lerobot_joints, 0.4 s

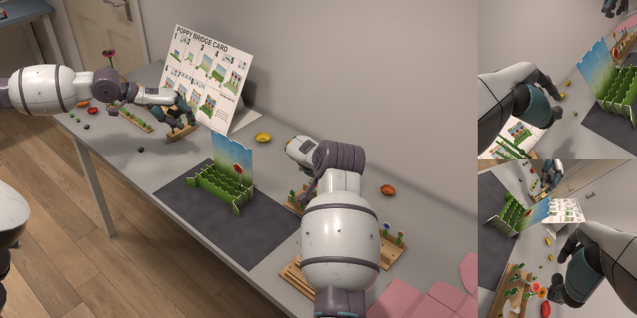R joints 111 28 -59 86 91 -58 -51, 881 57 188, 45 24 -86, -7 97 23, 12, tips 24 34 133, 26 79 135, 8 54 92. L joints 68 95 -34 113 95 -28 -2, 708 484 148, 36 -14 -92, -86 33 -38, 0, tips 24 -60 149, 30 -96 155, 8 -54 93. Torso joints 289. Base. Camera 322 -577 922, 37 67 -64, 85 -52 -4
{"right_j1.pos": 111.4, "right_j2.pos": 28.0, "right_j3.pos": -59.0, "right_j4.pos": 86.1, "right_j5.pos": 90.5, "right_j6.pos": -58.0, "right_j7.pos": -50.8, "right_grip.pos": 10, "right_thumb_x.pos": 24.3, "right_thumb_y.pos": 34.0, "right_thumb_z.pos": 132.6, "right_index_x.pos": 26.5, "right_index_y.pos": 79.0, "right_index_z.pos": 134.6, "right_middle_x.pos": 8.2, "right_middle_y.pos": 54.2, "right_middle_z.pos": 92.0, "left_j1.pos": 68.5, "left_j2.pos": 95.1, "left_j3.pos": -34.1, "left_j4.pos": 113.0, "left_j5.pos": 94.9, "left_j6.pos": -27.7, "left_j7.pos": -1.7, "left_grip.pos": 0, "left_thumb_x.pos": 23.7, "left_thumb_y.pos": -59.5, "left_thumb_z.pos": 148.7, "left_index_x.pos": 29.9, "left_index_y.pos": -96.2, "left_index_z.pos": 155.0, "left_middle_x.pos": 8.4, "left_middle_y.pos": -54.2, "left_middle_z.pos": 93.0, "t1.pos": 288.9, "forward.pos": 0.0, "left.pos": 0.0, "turn_left.pos": 0.0}

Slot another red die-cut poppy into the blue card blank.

{"right_j1.pos": 109.8, "right_j2.pos": 24.6, "right_j3.pos": -57.3, "right_j4.pos": 75.0, "right_j5.pos": 98.0, "right_j6.pos": -64.3, "right_j7.pos": -70.4, "right_grip.pos": 11, "right_thumb_x.pos": 24.4, "right_thumb_y.pos": 34.5, "right_thumb_z.pos": 133.3, "right_index_x.pos": 25.9, "right_index_y.pos": 81.0, "right_index_z.pos": 135.6, "right_middle_x.pos": 8.2, "right_middle_y.pos": 54.3, "right_middle_z.pos": 93.3, "left_j1.pos": 68.5, "left_j2.pos": 95.1, "left_j3.pos": -34.2, "left_j4.pos": 113.0, "left_j5.pos": 95.0, "left_j6.pos": -27.6, "left_j7.pos": -1.8, "left_grip.pos": 0, "left_thumb_x.pos": 23.6, "left_thumb_y.pos": -58.7, "left_thumb_z.pos": 149.3, "left_index_x.pos": 30.0, "left_index_y.pos": -96.5, "left_index_z.pos": 155.1, "left_middle_x.pos": 8.4, "left_middle_y.pos": -54.2, "left_middle_z.pos": 92.9, "t1.pos": 288.9, "forward.pos": 0.1, "left.pos": 0.0, "turn_left.pos": 0.0}
